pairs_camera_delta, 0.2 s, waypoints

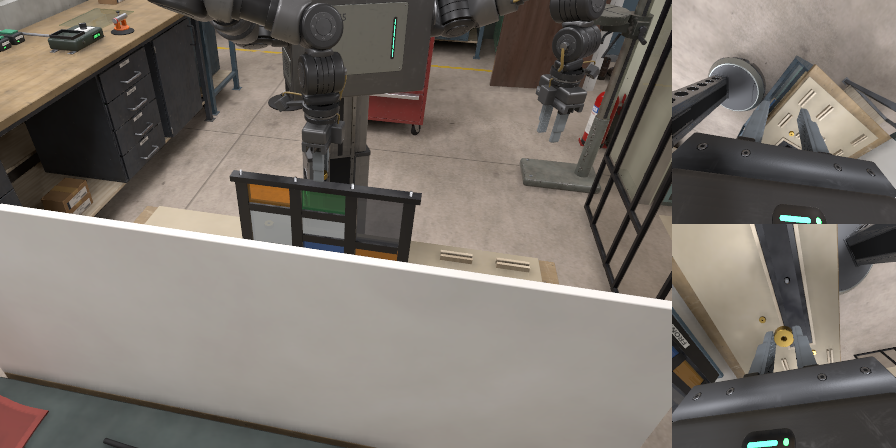R -31 -109 1023, -2 79 61, 23 -59 77, 25. L 500 -216 1161, -1 79 62, 24 60 -76, 40. Base. Camera 1722, 1 -79 -62

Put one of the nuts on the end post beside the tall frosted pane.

R: position x=-4 y=+1 z=-1 rotation rx=+0.0 ry=+0.1 rz=-0.2 grip=-25 | L: position x=-3 y=+1 z=-2 rotation rx=+0.1 ry=+0.1 rz=-0.1 | base forward=+0 left=+0 turn_left=-4.6
